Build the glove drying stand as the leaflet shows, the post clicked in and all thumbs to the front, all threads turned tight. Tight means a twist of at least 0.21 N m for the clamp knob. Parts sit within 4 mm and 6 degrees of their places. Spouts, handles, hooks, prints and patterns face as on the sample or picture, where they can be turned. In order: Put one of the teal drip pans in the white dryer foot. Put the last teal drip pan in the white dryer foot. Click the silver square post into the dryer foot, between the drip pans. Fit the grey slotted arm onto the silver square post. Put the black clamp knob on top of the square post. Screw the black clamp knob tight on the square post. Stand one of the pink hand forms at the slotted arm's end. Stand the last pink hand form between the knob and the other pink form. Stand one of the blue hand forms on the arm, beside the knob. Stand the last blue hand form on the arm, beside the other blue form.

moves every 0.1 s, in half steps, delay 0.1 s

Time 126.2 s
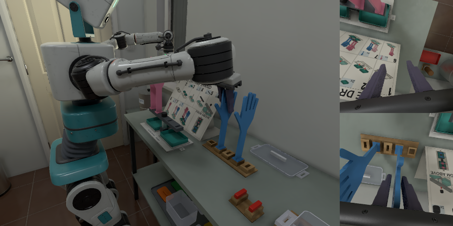C523 R566573428530594517449500586008e523513345 L499565539500600500421500561054e425507538

hold
hold
hold
R500482500
R500464500
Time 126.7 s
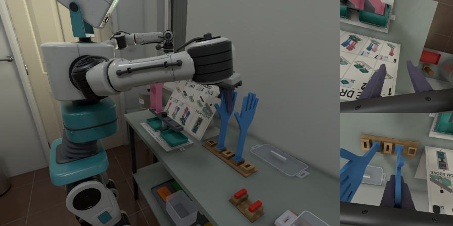C523 R566573428530594517449500586008e523513345 L499565539500600500421500561054e425507538

R496460501
R489466505
R471464517
R449460528
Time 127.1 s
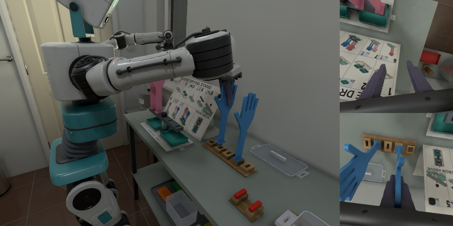C523 R563564429530594517449500586008e522509346 L499565539500600500421500561054e425507538

R427452539
R410446547e495458532
R405442550e493450541
R405444550
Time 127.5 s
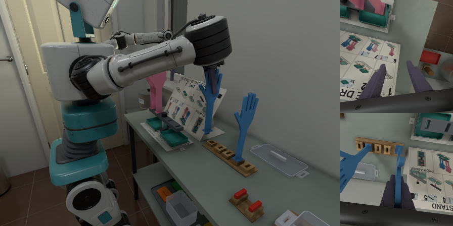C523 R547554437530594517450500586008e522504350 L499565539500600500421500561054e425507538

R403446552
R401452551
R396466550
R395482546e480460558
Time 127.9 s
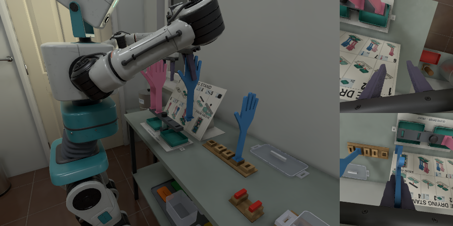C523 R523542450530594517450501586008e519491366 L499565539500600500421500561054e425507538

R408494537e480466549
R428504528
R456514516
R479516507
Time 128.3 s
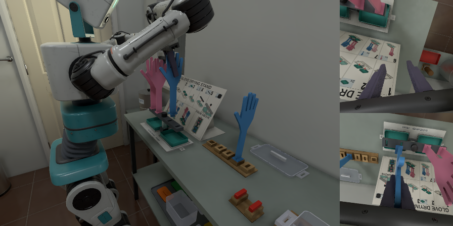C523 R507543456530594517450501586008e515486374 L499565539500600500421500561054e425507538

R493510504
hold
hold
hold
R500512498502498500500
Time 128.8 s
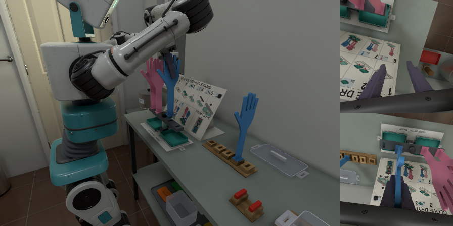C523 R506544457530594517449500586008e515486376 L499565539500600500421500561054e425507538

R500524498
R502526498
R500524500
R500522500
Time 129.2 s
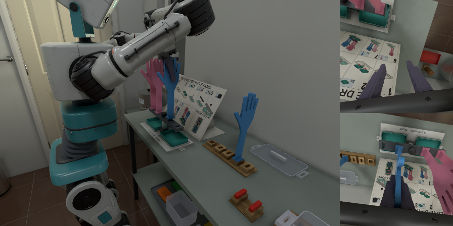C523 R506549456530594518449500586008e517489376 L499565539500600500421500561054e425507538

R500520500
R500512500
hold
hold
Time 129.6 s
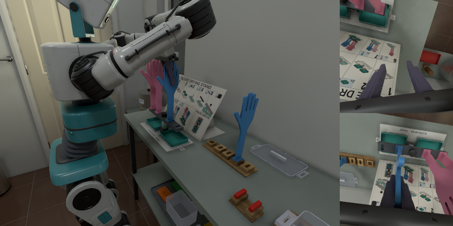C523 R506552456529594518449500586008e518490376 L499565539500600500421500561054e425507538

hold
R500502502502500500524
hold
hold
hold
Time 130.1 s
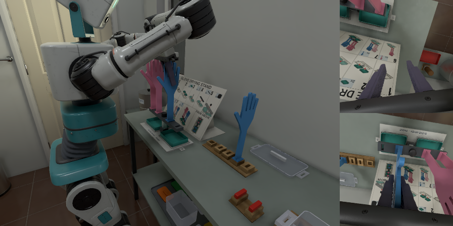C523 R506553456530594518449500586025e518490376 L499565539500600500421500561054e425507538

hold
hold
R497488497
R490470494
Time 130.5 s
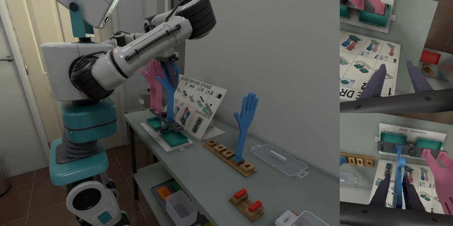C523 R505552456530594519449499586032e518490376 L499565539500600500421500561054e425507538

R483448489
R479432486e477464491
R476420485
R472414484
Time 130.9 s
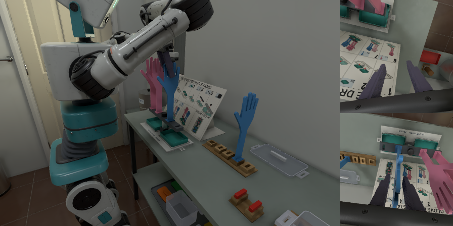C523 R502540454530594519449499586032e515485374 L499565539500600500421500561054e425507538

R476422483
R482438485
R502450481
R530452469
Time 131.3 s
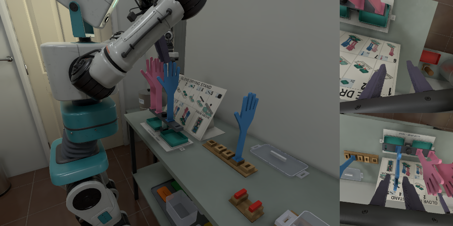C523 R497524450530594519449499586032e510479372 L499565539500600500421500561054e425507538

R559458452e505508448
R581472439e510518432
R594496432e505522421
R600520433e509534420
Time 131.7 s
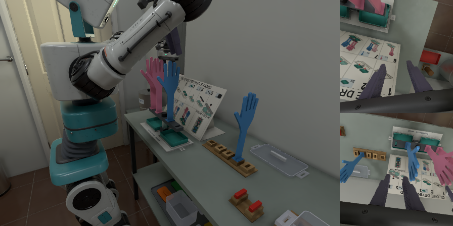C523 R511517439529594519449499586032e511480362 L499565539500600500421500561054e425507538

R598538435e515550429
R597550438e516558435
R597554438e511558440
R597554438e506556445
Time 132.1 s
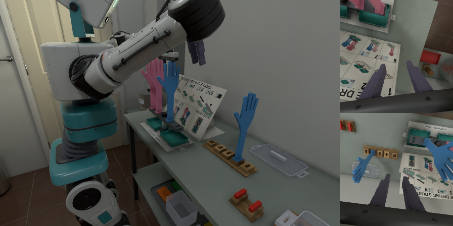C523 R533525425529594519448499586032e514491345 L499565539500600500421500561054e425507538

R596552436e501552451
R596550436e497546458
R595544438e497540466
R589538441e496532474
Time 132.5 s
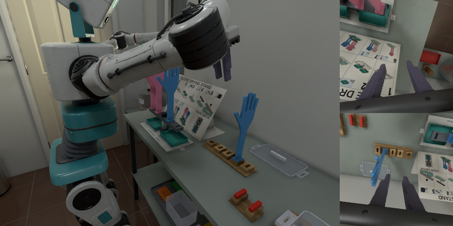C523 R557538409529594519448499586032e514505332 L499565539500600500421500561054e425507538

R575530451
R554522466498500498500
R531512481
R513502493
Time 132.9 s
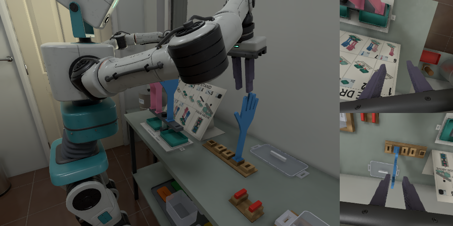C523 R569543401529594518448499586032e514508329 L499565539500600500421500561054e425507538

hold
hold
hold
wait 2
R498500502
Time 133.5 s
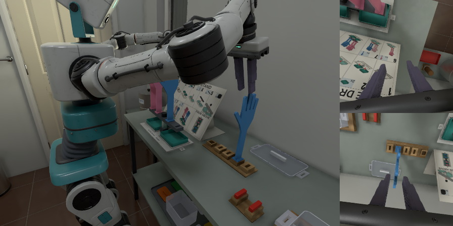C523 R570543401530594518448500586032e514508329 L499565539500600500421500561054e425507538

hold
hold
hold
R504514501
R510532506
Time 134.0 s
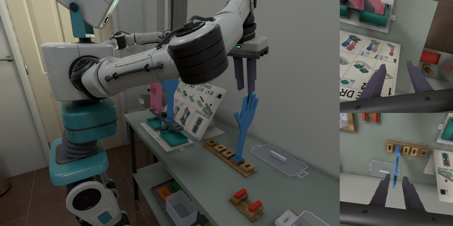C523 R570543401530594518448500586032e514508329 L499565539500600500421500561054e425507538

R516552509
R521566512
R523572511500502500500
R523572511
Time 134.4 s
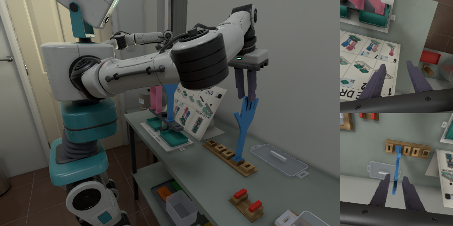C523 R574556403529594518449500586032e516513330 L499565539500600500421500561054e425507538

R521570512
R519566512e508512508
R516548509
R511532506
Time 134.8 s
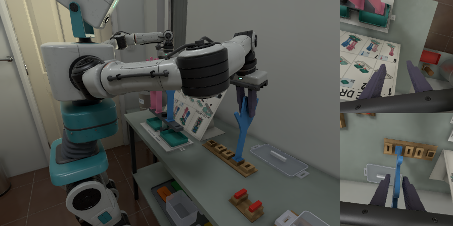C523 R578571406529594517449500586032e517516332 L499565539500600500421500561054e425507538

R505516503
hold
hold
R500498500500500500468
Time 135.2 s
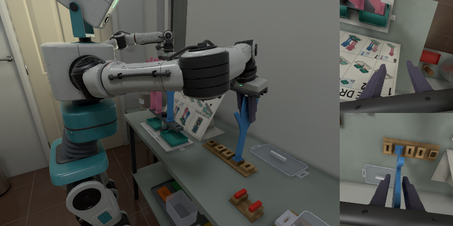C523 R579573406530594518449500586032e518517332 L499565539500600500421500561054e425507538

hold
hold
hold
hold
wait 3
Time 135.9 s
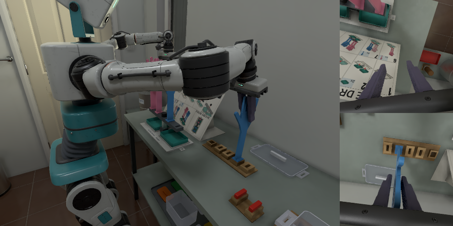C523 R579573406530594518449500586013e518517332 L499565539500600500421500561054e425507538

hold
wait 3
R500480500
R498462500
R495460503
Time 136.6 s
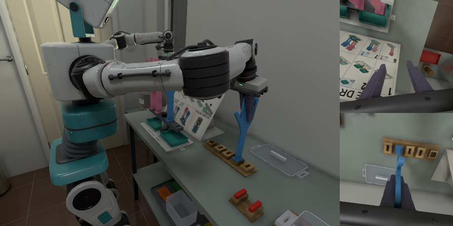C523 R579571406530594518449500586008e518515332 L499565539500600500421500561054e425507538

R488468509
R465470520
R440468534
R416458547
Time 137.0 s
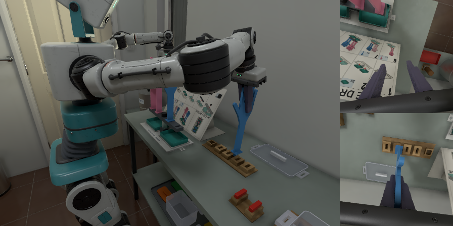C523 R574563409530594518449500586008e517513333 L499565539500600500421500561054e425507538

R402452557e500464518
R400448557
R400444555
R399442553
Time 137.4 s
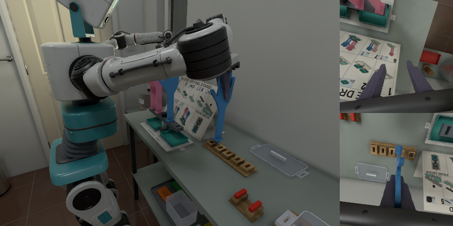C523 R555554420530594517449500586008e518507337 L499565539500600500421500561054e425507538

R397444554
R393458554e497450552
R393476554e496452556
R405492550e497462552
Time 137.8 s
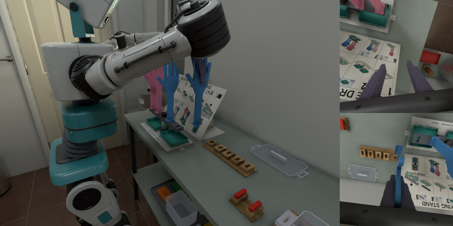C523 R530542433530594517449500586008e518494350 L499565539500600500421500561054e425507538

R423504542e496472548
R452512525
R478514513
R493510504
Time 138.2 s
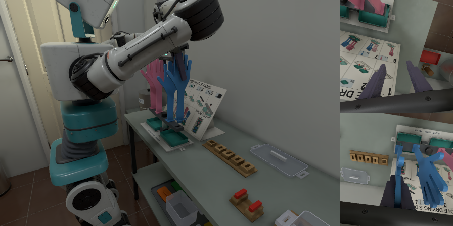C523 R515543440530594517449500586008e517491358 L499565539500600500421500561054e425507538

R498504500
hold
hold
R500512500500498500500
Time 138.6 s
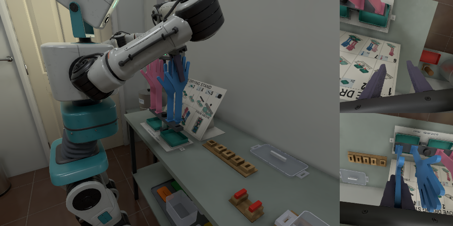C523 R515544441529594518449500586008e517491358 L499565539500600500421500561054e425507538

R502524500
R502526500
R500524500
R498522500
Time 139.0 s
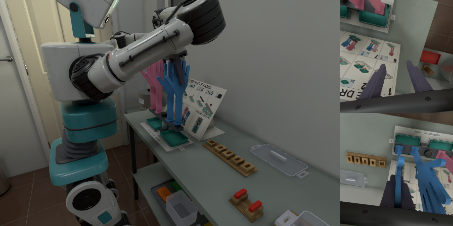C523 R515550441529594518448500586008e519493357 L499565539500600500421500561054e425507538

R500518500
R500512500
hold
hold
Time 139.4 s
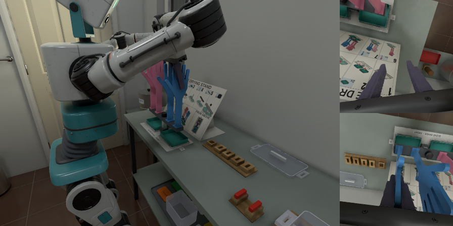C523 R515552441529594518449500586008e519494357 L499565539500600500421500561054e425507538

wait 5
R500500500500500500524
hold
hold
hold
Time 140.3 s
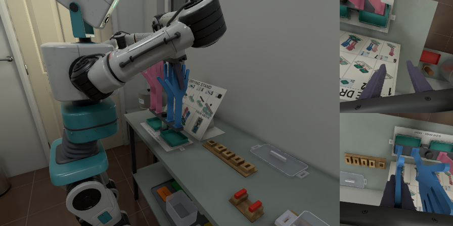C523 R515552441529594518449500586008e519494357 L499565539500600500421500561054e425507538

hold
hold
R498490498
R493474495
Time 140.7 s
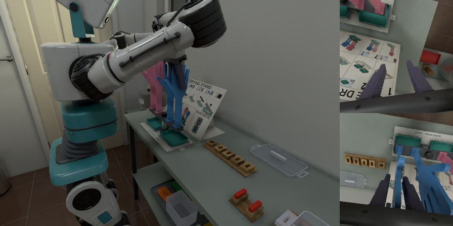C523 R515552441529594518448500586032e519494357 L499565539500600500421500561054e425507538

R486454491
R479436488e482468494
R477424487e478464495
R474416485e476464495
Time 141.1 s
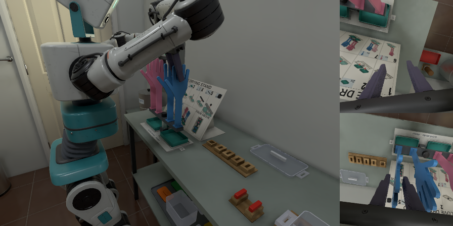C523 R511541438529594518449500586032e517490356 L499565539500600500421500561054e425507538

R474418483498502500500e477466497
R478428482498506502500e478470501
R484444473497512505507e481476496
R488462456495522507500e480480484
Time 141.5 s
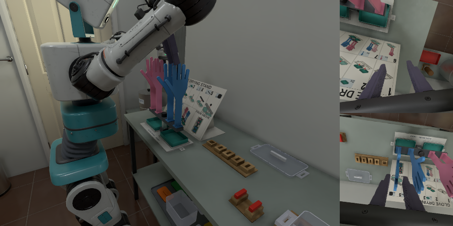C523 R506524435529594517451500587032e512483356 L499565539500600500421500561054e425507538

R496480435496530511515e482490463
R502502416495536513500e487508443
R505526405495540515508e495526433
R510552406495542515500e503544430
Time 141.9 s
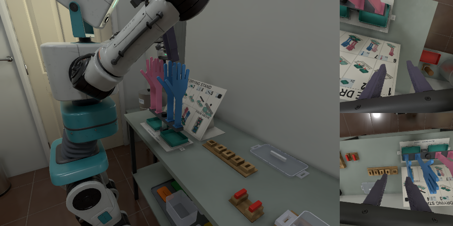C523 R505521419523597507473499596055e508481348 L499565539500600500421500561054e425507538

R514572415495542515507e505556431
R517586429498540517500e504564436
R520596442500540516507e503568440
R520602453499538515500e500568447
